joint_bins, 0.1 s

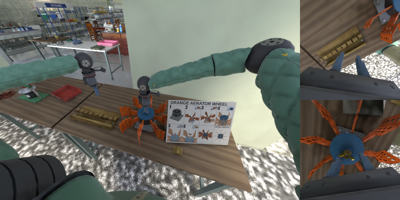R joints 102 7 -112 105 -84 67 -24, 607 198 176, 0 0 -100, -87 -49 0, 54. L joints 119 87 -117 123 92 -91 -10, 567 531 283, -1 0 -100, -70 -71 1, 36. Torso joints 730. Base. Camera 143 31 697, 72 21 -66, 28 -96 0

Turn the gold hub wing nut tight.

128 128 128 128 128 128 128 124 128 128 128 128 128 128 128 84 128 128 128 128
